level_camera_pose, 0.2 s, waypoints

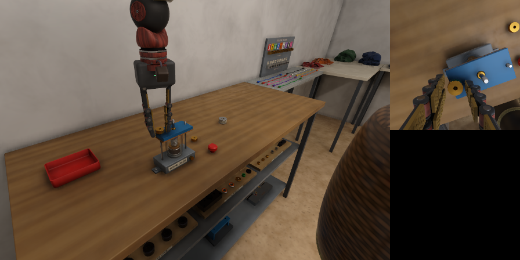R -98 258 483, -1 100 1, 91 0 41, 34. Camera 409, 1 49 87, 100 -1 0
R475565371499600501591500541034

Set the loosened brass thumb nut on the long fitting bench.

R476565371500600500599500490034
